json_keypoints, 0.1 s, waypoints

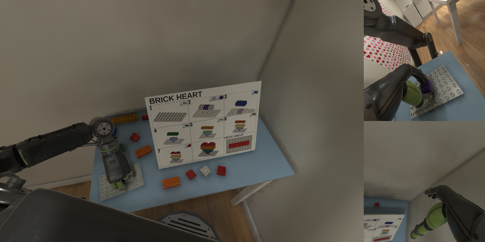R 585 -109 549, -1 0 -100, 100 0 -1, 96, tips 15 -12 123, 21 106 124, 4 106 125, -13 107 122, -28 104 102. L 218 295 26, -2 1 -100, 80 60 -1, 26, tips 15 -26 124, 24 -66 126, 6 -67 125, -10 -43 56, -22 -42 51. Base. Camera 94 20 651, 58 15 -80, 25 -97 0
{"right": {"points": [585.8, -108.4, 669.4, 527.1, -108.8, 549.7, 643.1, -108.8, 549.0], "thumb": [14.9, -12.0, 123.1], "index": [21.1, 105.6, 124.2], "middle": [3.9, 106.2, 125.3], "ring": [-12.5, 106.7, 121.6], "little": [-28.1, 104.4, 102.2]}, "left": {"points": [220.9, 293.5, 145.9, 236.6, 309.0, 25.8, 200.2, 281.4, 26.1], "thumb": [15.0, -25.8, 124.3], "index": [23.5, -66.1, 125.7], "middle": [6.5, -66.8, 124.9], "ring": [-9.9, -43.0, 55.7], "little": [-21.9, -42.1, 50.7]}, "base": [0.0, 0.0, 0.000]}

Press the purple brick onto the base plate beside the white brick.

{"right": {"points": [585.3, -109.3, 669.6, 526.8, -109.5, 549.8, 642.8, -109.5, 549.3]}, "left": {"points": [221.0, 293.3, 145.0, 237.5, 309.5, 24.8, 199.5, 280.7, 25.2], "thumb": [15.0, -23.6, 124.3], "index": [23.6, -68.3, 125.8], "middle": [6.3, -69.0, 125.0], "ring": [-10.0, -43.1, 55.5], "little": [-21.6, -42.2, 50.6]}, "base": [-0.1, 0.4, 0.000]}
